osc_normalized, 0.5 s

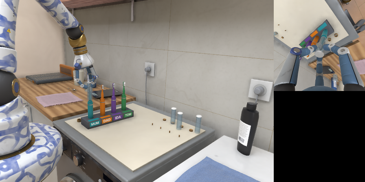R 455 199 211, 22 -5 -97, -25 96 -11, 19, tips 0 -15 145, 17 10 145, -15 9 145. Base. Camera -27 -634 441, 66 70 -26, 73 -68 3

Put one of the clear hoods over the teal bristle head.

[-0.001, -0.003, -0.133, 0.000, 0.000, 0.000, 0.95, 0.000, 0.011, -0.010, -0.012, -0.007, -0.012, 0.007, -0.006, -0.013, 0.000, 0.000, 0.000]
